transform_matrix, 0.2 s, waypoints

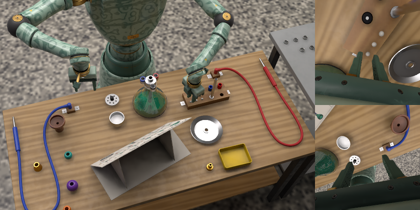R 463 -301 254, 1 0 -100, -22 -98 0, 68. L 531 183 68, 0 2 -100, 95 30 0, 24. Base. Camera 1534 -367 1719, -51 19 -84, 31 95 3
right matrix: 0.976 -0.218 0.006 0.463 -0.218 -0.976 -0.003 -0.301 0.006 0.002 -1.000 0.254; gripper: 0.068
left matrix: -0.301 0.953 -0.004 0.531 0.953 0.302 0.015 0.183 0.015 0.001 -1.000 0.068; gripper: 0.024
base: 0.000 0.000 0.000

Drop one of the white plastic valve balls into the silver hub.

right matrix: 0.978 -0.211 0.004 0.463 -0.211 -0.978 -0.009 -0.301 0.006 0.008 -1.000 0.254
left matrix: -0.302 0.953 -0.003 0.532 0.953 0.302 0.015 0.182 0.015 0.001 -1.000 0.059
